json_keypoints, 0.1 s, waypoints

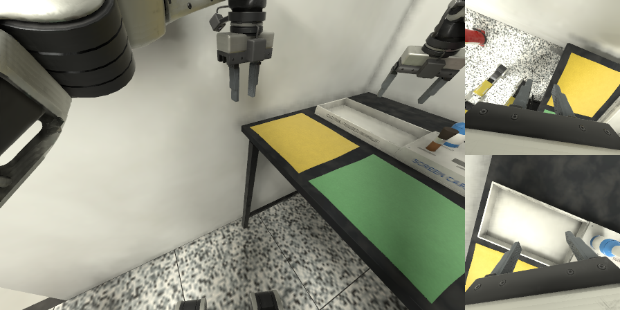R 555 -553 931, 20 -14 -97, -56 -83 0, 89. L 517 -69 967, 0 0 -100, 47 -88 0, 40. Base. Head -5 42. Camera 124 -7 1121, 74 -7 -67, -9 -100 0
{"right": {"points": [531.0, -536.2, 1047.5, 585.8, -507.9, 931.0, 524.7, -598.1, 931.3]}, "left": {"points": [516.9, -68.8, 1087.3, 531.2, -95.6, 967.5, 503.3, -42.8, 967.2]}, "base": [0.0, 0.0, 0.000], "head": [-0.088, 0.735]}

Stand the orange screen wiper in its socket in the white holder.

{"right": {"points": [530.2, -537.8, 1047.3, 585.2, -509.6, 930.9, 523.4, -599.3, 931.0]}, "left": {"points": [516.5, -69.7, 1087.6, 531.0, -95.9, 967.6, 502.6, -43.4, 967.6]}, "base": [0.2, 0.0, -0.082]}
